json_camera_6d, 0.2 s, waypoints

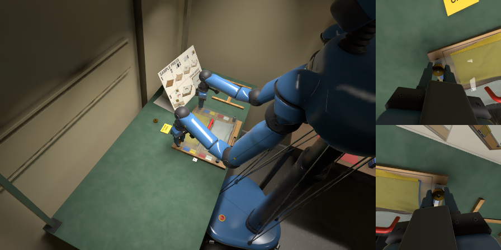R 86 -140 1487, -7 66 75, 6 -75 66, 29. L -50 90 1271, -10 65 75, 80 -40 45, 29. Base. Camera 1069, 9 -65 -75
{"right": {"position": [0.086, -0.140, 1.487], "rotation": [-0.996, -0.094, -0.014, 0.061, -0.749, 0.660], "gripper": 0.029}, "left": {"position": [-0.050, 0.090, 1.271], "rotation": [-0.594, -0.645, 0.480, 0.799, -0.401, 0.448], "gripper": 0.029}, "base": [0.000, 0.000, 0.000]}

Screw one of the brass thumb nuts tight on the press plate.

{"right": {"position": [0.087, -0.140, 1.487], "rotation": [-0.985, -0.165, 0.049, 0.156, -0.735, 0.660], "gripper": 0.023}, "left": {"position": [-0.049, 0.090, 1.270], "rotation": [-0.594, -0.644, 0.482, 0.799, -0.401, 0.448], "gripper": 0.000}, "base": [0.000, 0.000, 0.000]}
